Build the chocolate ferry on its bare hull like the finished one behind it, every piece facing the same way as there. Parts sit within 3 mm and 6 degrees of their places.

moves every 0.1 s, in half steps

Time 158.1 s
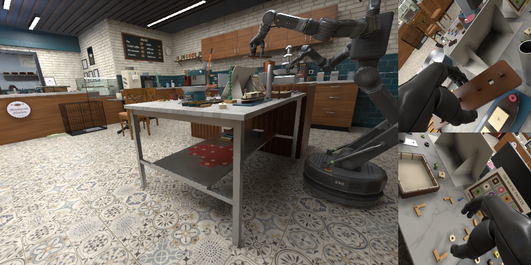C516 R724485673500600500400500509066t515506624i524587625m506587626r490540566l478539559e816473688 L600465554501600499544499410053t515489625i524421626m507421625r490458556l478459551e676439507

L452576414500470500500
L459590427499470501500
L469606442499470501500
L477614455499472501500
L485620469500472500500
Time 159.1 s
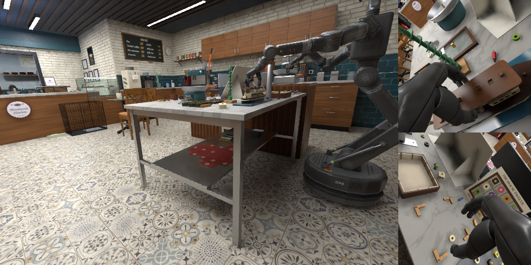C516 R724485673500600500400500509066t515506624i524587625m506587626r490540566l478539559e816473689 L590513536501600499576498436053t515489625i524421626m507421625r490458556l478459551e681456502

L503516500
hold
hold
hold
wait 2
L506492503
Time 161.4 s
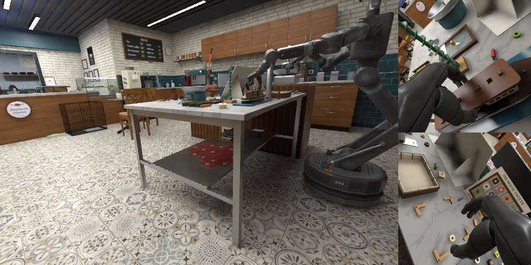C516 R724485673500600500400500509066t515506624i524587625m506587626r490540566l478539559e816473689 L590517536500600502578501437053t515489625i523421625m506421625r490457556l478458551e683458501

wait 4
L503498500
L503500500
L503504500
L503506500
hold
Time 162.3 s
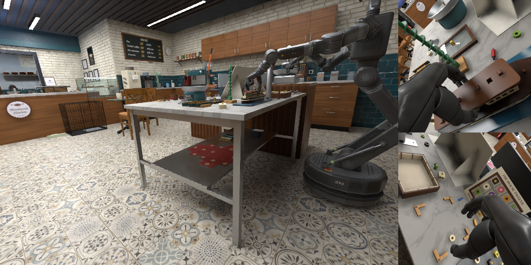C516 R724485673500600500400500509066t515506624i524587625m506587626r490540566l478539559e816473689 L590518536499600502578501437053t515489624i523421625m506421625r490457556l478458551e683458501

hold
L503498500
L503494500t499488499
L504494499500504500500
hold
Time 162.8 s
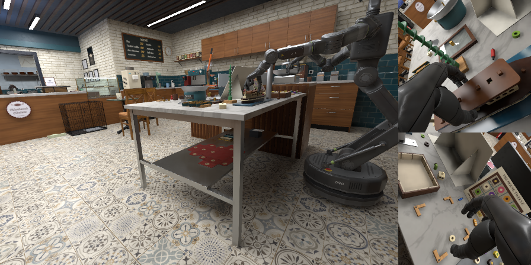C516 R724485673500600500400500509066t515506624i524587625m506587626r490540566l478539559e816473689 L591517535500600502577501436053t514489624i523421625m506421625r490457556l478458551e683458501

L506494500500504500500
hold
hold
hold
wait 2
L501496501501498501500
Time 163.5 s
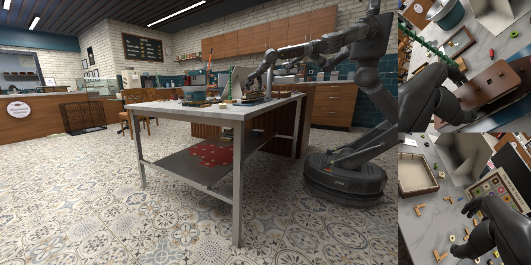C516 R724485673500600500400500509066t515506624i524587625m506587626r490540566l478539559e816473689 L591517535500600502576501435053t514489624i523421625m506421625r490457556l478458551e683458501

L501500501
L503502500
L503504500
L503504500
hold
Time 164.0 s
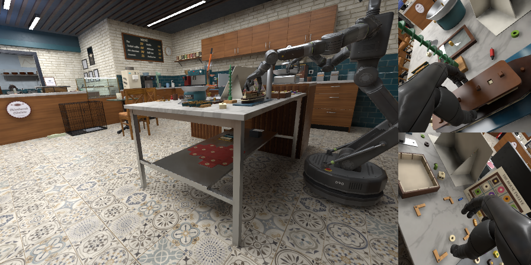C516 R724485673500600500400500509066t515506624i524587625m506587626r490540566l478539559e816473689 L591518535499600502577502436053t514489624i523421625m506421625r490457556l478458551e683459501

hold
Lt500491500i500504500m500504500
L503498500t500497500i500501500m500502500
Lt500501500i500499500m500499500
L503496500t500501500i500499500m500499500
L503488500t500502500i500498500m500498500
L503474500t500502500i500498500m500498500
L503454500t500505500i500494500m500493500r500501501l500501501
L503436506500502500500t501503500m500494500r500501502l500500503
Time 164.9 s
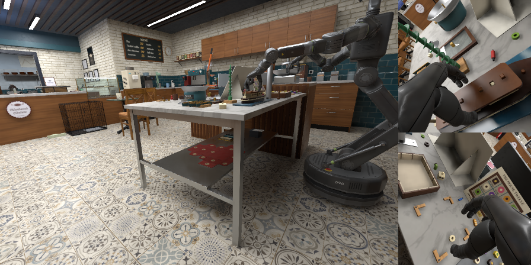C516 R724485673500600500400500509066t515506624i524587625m506587626r490540566l478539559e816473689 L591514535500600502577502436062t514493625i523417625m506416626r490458556l478458551e683457500

L509412523500506500500t501501500r500502506l500501504
L515398545497510500500r500501504l501502506
L524404576497512500500
L533424601500512500500r500500502l501500502
L537452620500512500500l500500502
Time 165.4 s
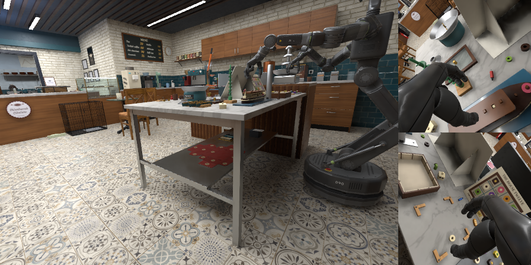C516 R724485673500600500400500509066t515506624i524587625m506587626r490540566l478539559e816473689 L594494549500600501571501430066t515494625i523413625m506412626r490459561l478460558e681451500

L539472627500512500500r500500502e484498543
L542488632500512500500r500500502
L546496631500512500500r500500502l501500501
L551506628500512500500r500500502
L554512625500512500500r500500502
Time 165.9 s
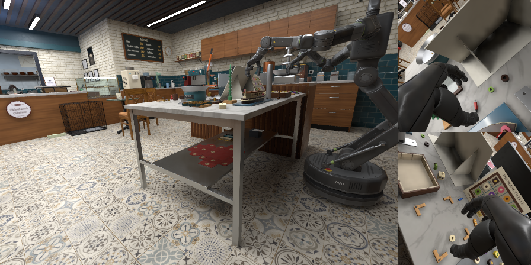C516 R724485673500600500400500509066t515506624i524587625m506587626r490540566l478539559e816473689 L603491581500600501564500423066t515494625i523413625m506412626r490459565l479460560e677453512

L560518622500512500500
L565522619500512500500l500501500
L572528615500512500500
L577532608500512500500e502518555
L582538602500512500500e505520552
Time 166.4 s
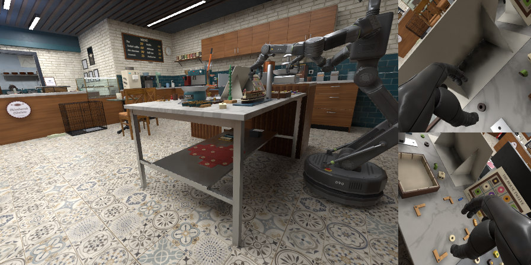C516 R724485673500600500400500509066t515506624i524587625m506587626r490540566l478539559e816473689 L619498611500600500556500417066t515494625i523413625m506412626r490459566l478461560e676458527

L585542599500512500500e508524555
L586546595500512500500e512530556
L588546594500512500500e515528559
L588548591500512500500
L583548586500512500500
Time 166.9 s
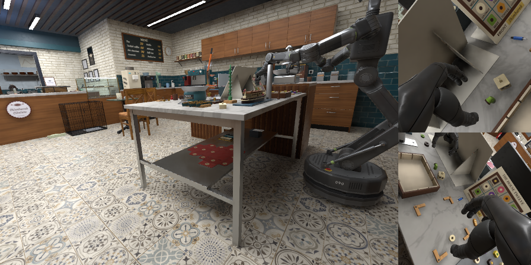C516 R724485674500600500400500509066t515506624i524587625m506587626r490540566l478539559e816473689 L640510636500600499547499411066t515494625i523413625m506412626r490459566l478461560e679465542

L567548571500510500500
L552550553500508500500
L530544529500506500500
L516534513
L504518501
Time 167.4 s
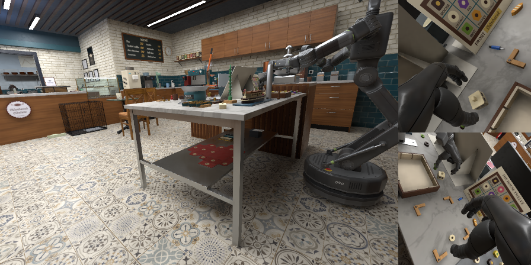C516 R724485674500600500400500509066t515506624i524587625m506587626r490540566l478539559e816473689 L650521648501600499541499409066t515494625i523413625m506412626r490459566l478461560e684470552

L503506497501500501500
L500498497
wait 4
L500498497
hold
hold
